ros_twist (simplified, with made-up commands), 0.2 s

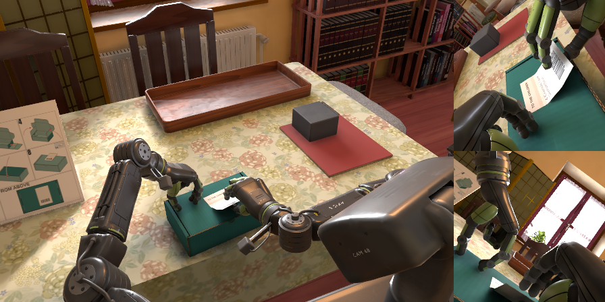R 524 50 860, 69 16 -71, 69 15 71, 11, tips 15 33 124, 21 59 126, 4 59 125, -12 59 122, -28 61 109. L 589 152 837, 0 0 -100, -30 95 0, 30, tips 15 -24 124, 24 -70 125, 6 -69 125, -10 -40 66, -21 -39 59. Base. Camera -175 294 1544, 77 -26 -58, -35 -93 -5

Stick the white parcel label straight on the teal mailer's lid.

right_twist: {linear: {x: -0.008, y: -0.003, z: -0.004}, angular: {x: 0.00, y: 0.00, z: 0.00}}
right_gripper: {position: 0.003}
right_thumb: {thumb_x: 0.000, thumb_y: 0.012, thumb_z: 0.000}
right_index: {index_x: 0.000, index_y: -0.018, index_z: 0.001}
right_middle: {middle_x: 0.000, middle_y: -0.016, middle_z: 0.000}
right_ring: {ring_x: 0.000, ring_y: -0.016, ring_z: 0.000}
right_little: {little_x: -0.001, little_y: -0.016, little_z: 0.000}
left_twist: {linear: {x: 0.000, y: 0.000, z: 0.000}, angular: {x: 0.00, y: 0.00, z: 0.00}}
left_gripper: {position: 0.032}
left_thumb: {thumb_x: 0.000, thumb_y: 0.000, thumb_z: 0.000}
left_index: {index_x: 0.000, index_y: 0.000, index_z: 0.000}
left_middle: {middle_x: 0.000, middle_y: 0.000, middle_z: 0.000}
left_ring: {ring_x: 0.000, ring_y: 0.000, ring_z: 0.000}
left_little: {little_x: 0.000, little_y: 0.000, little_z: 0.000}
cmd_vel: {linear: {x: 0.000, y: 0.000}, angular: {z: 0.00}}
